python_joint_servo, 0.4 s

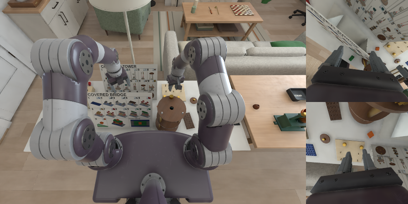R joints -7 33 29 85 1 33 -10, 478 -136 935, -1 0 -100, -28 96 1, 34. L joints -1 1 47 88 0 44 -148, 417 184 1036, -1 0 -100, 53 -85 0, 80. Torso joints 769. Base. Head 0 62. Camera 7 0 1626, 47 0 -88, 0 -100 0
right.servo_j([-0.123, 0.583, 0.505, 1.479, 0.009, 0.577, -0.172])
right.gripper.move(0.034)
left.servo_j([-0.013, 0.024, 0.812, 1.543, 0.005, 0.768, -2.578])
left.gripper.move(0.080)
torso.move(0.769)
base.move(0.000, 0.000, 0.000)
head.move(-0.001, 1.083)

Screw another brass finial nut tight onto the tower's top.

right.servo_j([-0.145, 0.743, 0.505, 1.359, 0.003, 0.537, -0.450])
